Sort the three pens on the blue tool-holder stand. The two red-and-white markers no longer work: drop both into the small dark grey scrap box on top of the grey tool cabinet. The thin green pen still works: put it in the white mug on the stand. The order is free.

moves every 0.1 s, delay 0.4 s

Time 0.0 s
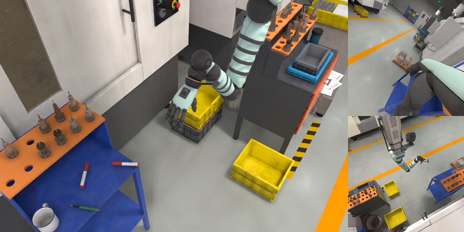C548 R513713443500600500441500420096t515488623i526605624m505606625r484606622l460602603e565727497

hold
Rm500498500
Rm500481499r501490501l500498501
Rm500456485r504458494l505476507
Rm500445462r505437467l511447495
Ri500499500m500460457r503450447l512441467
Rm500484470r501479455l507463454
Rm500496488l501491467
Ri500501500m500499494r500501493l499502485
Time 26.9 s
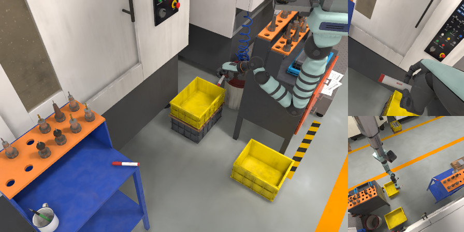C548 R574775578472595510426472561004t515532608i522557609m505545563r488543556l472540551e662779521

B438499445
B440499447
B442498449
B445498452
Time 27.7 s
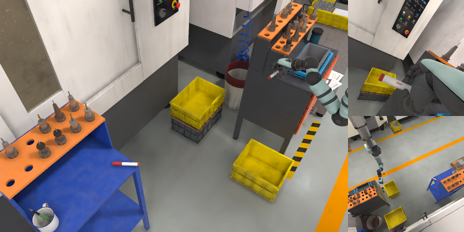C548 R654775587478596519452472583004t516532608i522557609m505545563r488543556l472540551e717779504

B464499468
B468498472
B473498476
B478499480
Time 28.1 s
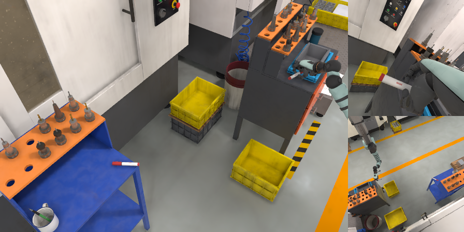C548 R683775584480596522463472589004t516532608i522557609m505545563r488543556l472540551e736779492

B482499484
B487499489
B492499493
hold
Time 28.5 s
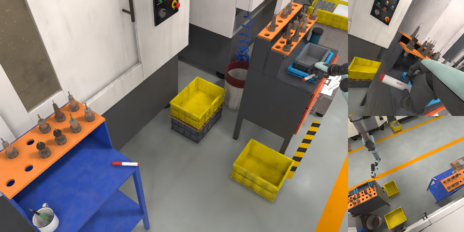C548 R701775580482595524471472591004t516532608i522557609m505545563r488543556l472540551e747779483

hold
hold
hold
hold
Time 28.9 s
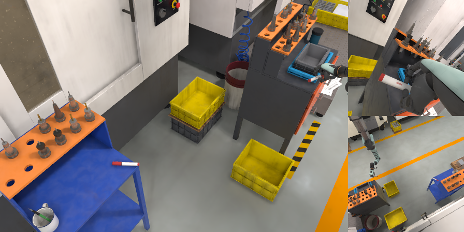C548 R708776578483595524474472592004t516532608i522557609m505545563r488543556l472540551e752779479

R502501510499501499500
R505502521499502498500
R508503533498503497500
R511505540497504496500
R512504548497504496500e481494547
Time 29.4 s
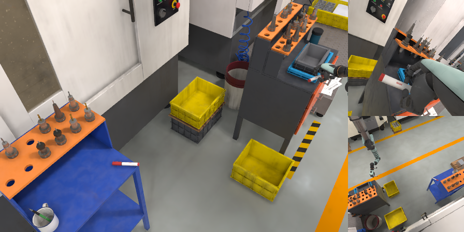C548 R708776578483595524473472592004t516532608i522557609m505545563r488543556l472540551e752779479

R513502551497504496500e480490552
R513500551497504496500e484487550
R515500548496504495500e484483551
R514499546496504495500e482477554
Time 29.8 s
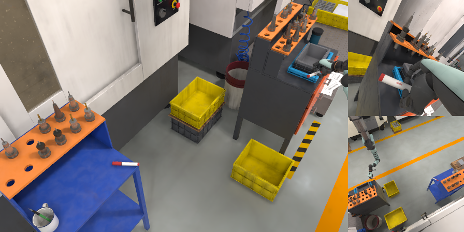C548 R711777591488597522476476594004t516532608i522557609m505545563r488543556l472540551e746779491

R512497545496504495500
R513498543496504493500
R514498540496505492500
R512496534497505492500
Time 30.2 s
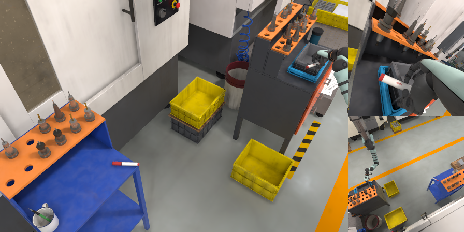C548 R718778613495599517481483597004t516532608i522557609m505545563r488543556l472540551e738773514

R510497525497504493500
R506498515498502495500
R502498507
hold
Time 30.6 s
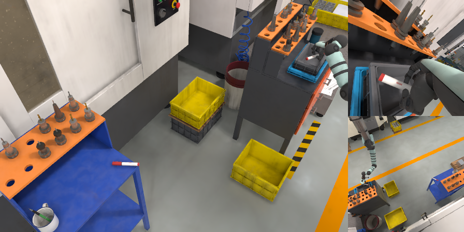C548 R723776632506599510486491599004t516532608i522557609m505545563r488543556l472540551e732761535

hold
hold
hold
R500504505499498503500
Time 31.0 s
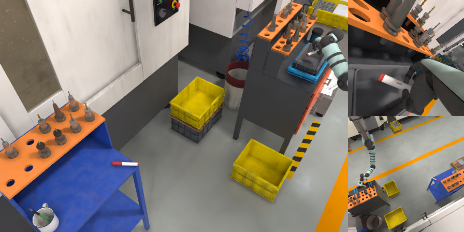C548 R727775640513599507489495599004t516532608i522557609m505545563r488543556l472540551e730754543

R500509508497497505500
R502509506497497504500
R500507503499498503500
R500507501499499503500
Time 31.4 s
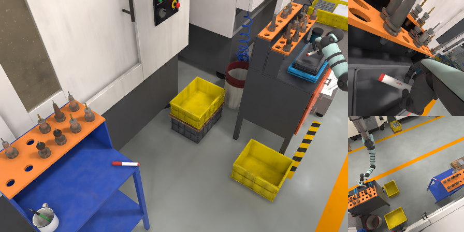C548 R726775640513599507489495599004t516532608i522557609m505545563r488543556l472540551e730754543

R501505503499498503500
R501504504499498503500
R500506501499499503500
R498507500499499503500
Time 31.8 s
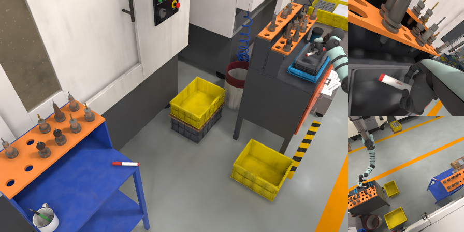C548 R727779643507600503485498599004t516532608i522557609m505545563r488543556l472540551e735757541

R499507502499498503500
R500508503499498503500
R499518501
R498526500499499501500
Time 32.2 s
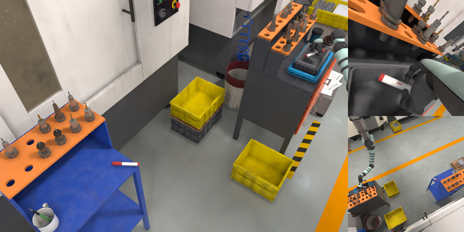C548 R727782644504600501483499599004t516532608i522557609m505545563r488543556l472540551e742759540

R499525500
R501517502
R500509500
hold
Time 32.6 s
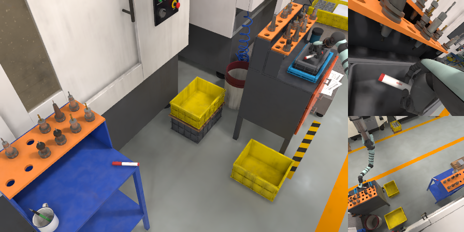C548 R727788644501600500481500598004t516532608i522557609m505545563r488543556l472540551e746759541

hold
hold
hold
hold
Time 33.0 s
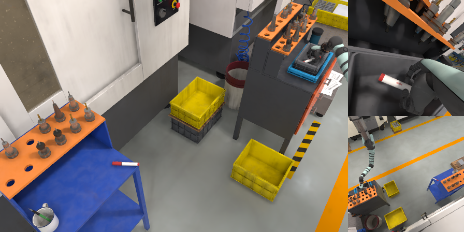C548 R727795644500600499480501598004t516532608i522557609m505545563r488543556l472540551e746760539

R500499500t501504499i500494497
R500498500t501500500i500499500
R500498501t500499500i500501500
R500497501
R500493500502498500500t500500499i500501499
R499488497505495499500t500499499i500501499
R492482490507493498500t500495500i500505500m500500501
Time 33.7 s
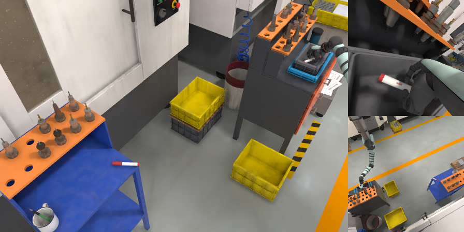C548 R727794644500600499480501598005t516531608i522557610m505545563r488543556l472540551e746760539

R483477482508491498500t500491500i501511500m500499505r500498504l500499504
R474480473508489498500t500493501m500500506r500499505l501497505
R469486467507489498500t500497500m500500506r500499505l501498506
R466492463506489498500t500501500m500500506r500499505l500499504
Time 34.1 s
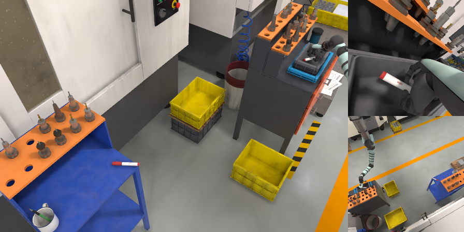C548 R727791644501600503477497597007t516530608i522559609m505545563r488543556l472540551e747761538

R466496463504490499500t500501500m500499505r500499504l500500503
R466501463503490499500r500499504l500500502
R465504464502490499500
R464506464501489500500
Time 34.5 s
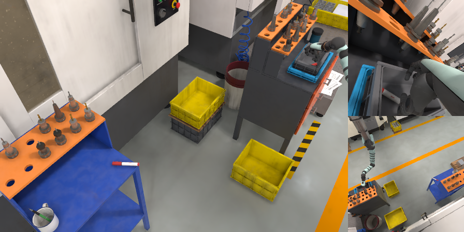C548 R716782633503599516462486591020t515522608i523569609m505544569r488542561l473538556e746767530

R464506466500489500500
R463507469499489499500
R459508472498489499500
R456509479497489499500
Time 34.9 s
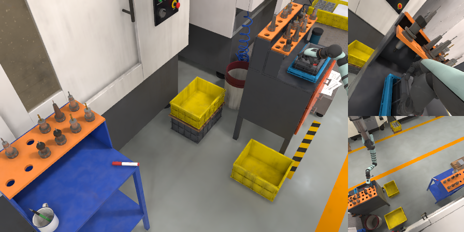C548 R701781617502597522448482583019t516523608i523570609m505543574r489540566l473538559e743772518

R454509486496489499500
R451507496495489498500
R451506505495490497500
R454503512494491497500
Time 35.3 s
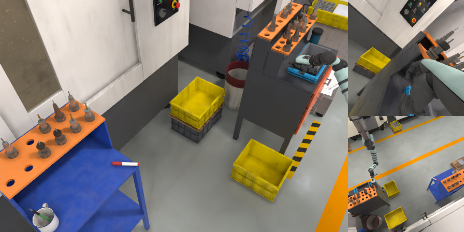C548 R684784602500598522434483573019t516523608i523570609m505543574r489540566l473538559e740774513

R460502513494492498500
R469500513495494499500
R479501509496496499500
R490501505
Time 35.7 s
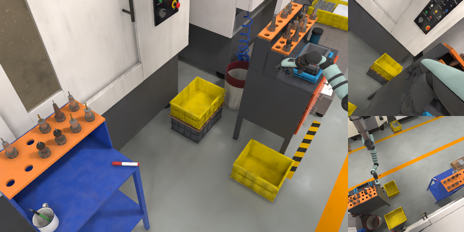C548 R663787600501599515422491562019t516523608i523570609m505543574r489540566l473538559e731769521

R497500502
hold
hold
hold
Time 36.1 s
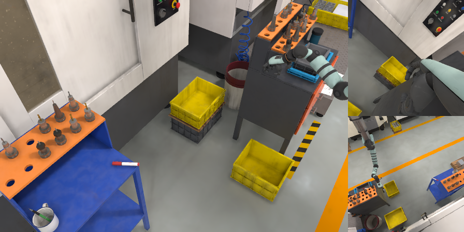C548 R649788604503600507416498555019t516523608i523570609m505543574r489540566l473538559e721759533

hold
B502500502
B506501506
B512503512
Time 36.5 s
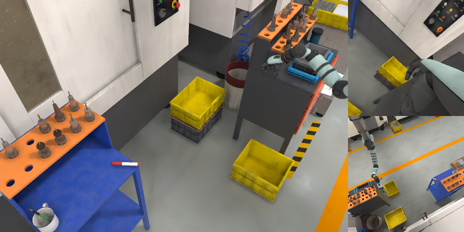C548 R648788605503600507416498555019t516523608i523570609m505543574r489540566l473538559e721759533

B519504519
B525505525
B531507531
B537509537
B542510542
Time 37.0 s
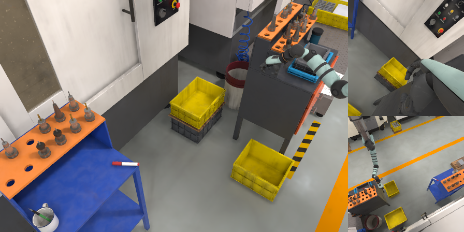C548 R644788604502600507415498553019t516523608i523570609m505543574r489540566l473538559e718759534

B546511547
B550512551
B555513556
B559515560
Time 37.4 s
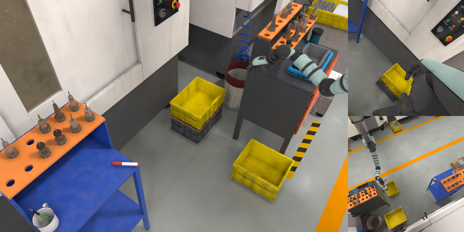C548 R621788601502600508411498545019t516523608i523570609m505543574r489540566l473538559e701759538

B561516562
B564516565
B566517567
B567518568
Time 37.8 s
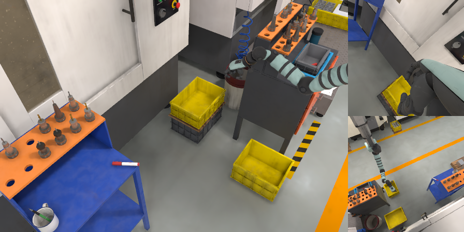C548 R584788591501600508405498530019t516523608i523570609m505543574r489540566l473538559e673759542

B568518570
B568518570
B568518569
B567517568
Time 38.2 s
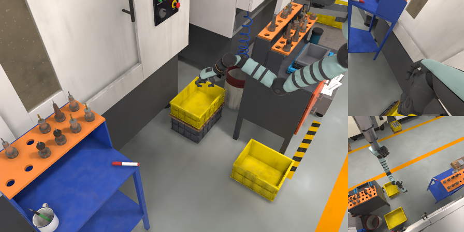C548 R540788570499600508401498510019t516523608i523570609m505543574r489540566l473538559e637759540

B565517567
B564517565
B561516562
B557514559
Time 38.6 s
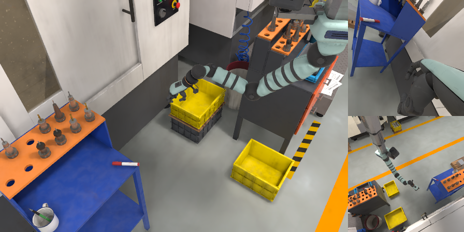C548 R498788537497600507401498488019t516523608i523570609m505543574r489540566l473538559e599759529

B554513555
B550512551
B545511546
B540509541
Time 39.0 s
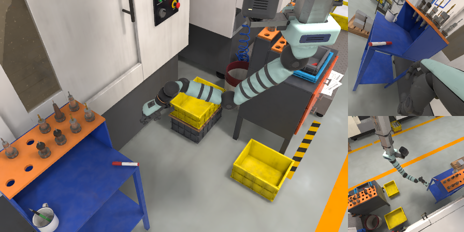C548 R466788499496600507405498469019t516523608i523570609m505543574r489540566l473538559e567759512

B535508535
B530507530
B524505524
B517503518
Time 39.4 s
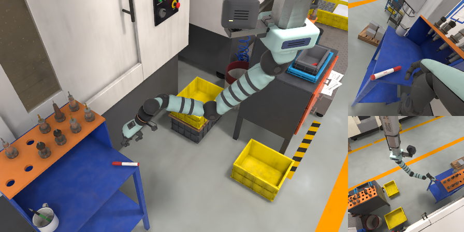C548 R447788465495600506411498454019t516523608i523570609m505543574r489540566l473538559e545759494

B511502511
hold
hold
hold
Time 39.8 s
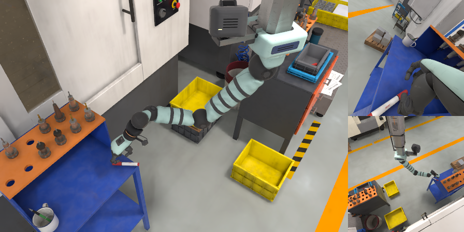C548 R438788443494600505416498445019t516523608i523570609m505543574r489540566l473538559e533759482

hold
hold
R499503502500497500500
R498507504501493500500
